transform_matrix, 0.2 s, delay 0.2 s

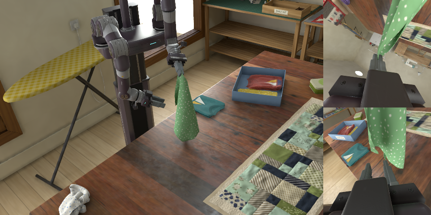R 396 -15 214, 30 83 -47, 93 -36 -5, 34. L 475 72 413, 88 -24 -42, 11 94 -31, 2. Base. Camera 1784 -619 1214, -76 33 -56, 45 89 -9
right matrix: 0.205 0.932 0.298 0.396 0.420 -0.358 0.834 -0.015 0.884 -0.046 -0.465 0.214; gripper: 0.034
left matrix: -0.470 0.114 0.875 0.475 -0.228 0.942 -0.245 0.072 -0.853 -0.314 -0.417 0.413; gripper: 0.002
base: 0.000 0.000 0.000

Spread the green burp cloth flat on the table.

right matrix: 0.064 0.994 0.089 0.418 0.383 -0.107 0.917 -0.016 0.921 -0.025 -0.388 0.216
left matrix: -0.470 0.115 0.875 0.475 -0.228 0.942 -0.246 0.072 -0.853 -0.315 -0.416 0.413; gripper: 0.000
